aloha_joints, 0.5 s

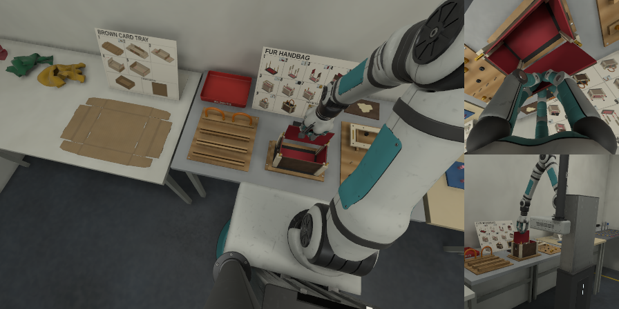R joints 0 22 131 -2 21 0, 474 -1 201, 10 -1 -99, 99 4 10, 12, tips 0 -10 145, 11 -3 148, 8 14 147, -9 13 147, -11 -4 147. Torso joints 874. Base. Camera -2 201 938, 38 9 -92, 24 -97 0
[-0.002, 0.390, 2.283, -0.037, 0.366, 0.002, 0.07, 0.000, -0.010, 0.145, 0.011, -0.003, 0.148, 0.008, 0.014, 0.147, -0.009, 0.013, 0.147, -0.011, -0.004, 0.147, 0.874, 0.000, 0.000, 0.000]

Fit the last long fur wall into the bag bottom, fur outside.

[-0.001, 0.557, 2.256, -0.058, 0.225, 0.023, 0.00, 0.000, -0.008, 0.143, 0.007, 0.002, 0.145, 0.006, 0.008, 0.144, -0.006, 0.008, 0.144, -0.008, 0.001, 0.144, 0.874, 0.000, 0.000, 0.000]
